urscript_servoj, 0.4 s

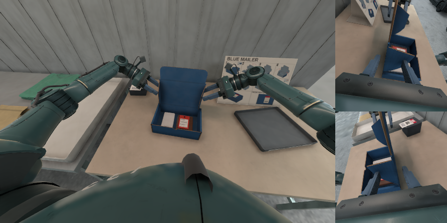R joints 73 32 -73 62 127 -69 -73, 582 -83 185, -3 83 -56, 100 1 -3, 57. L joints 67 38 -61 60 122 -79 -78, 578 163 187, -2 -83 -56, -100 1 1, 57. Torso joints 411. Base. Head 11 47. Camera 107 15 538, 67 13 -73, 19 -98 0
servoj([1.2671, 0.5586, -1.2768, 1.0742, 2.2187, -1.1966, -1.2773]) # right
rq_move(122) # right
servoj([1.1715, 0.6574, -1.0646, 1.0396, 2.1273, -1.3765, -1.3594]) # left
rq_move(124) # left
set_torso([0.411])
set_base([0.000, 0.000, 0.0000])
set_head([0.1933, 0.8215])

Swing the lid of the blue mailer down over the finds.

servoj([1.2836, 0.5061, -1.3045, 1.0549, 2.2183, -1.1634, -1.2597]) # right
rq_move(233) # right
servoj([1.1712, 0.6193, -1.0712, 1.0579, 2.1040, -1.3305, -1.3172]) # left
rq_move(235) # left
set_torso([0.412])
set_base([0.000, 0.000, -0.0002])
set_head([0.1908, 0.8217])
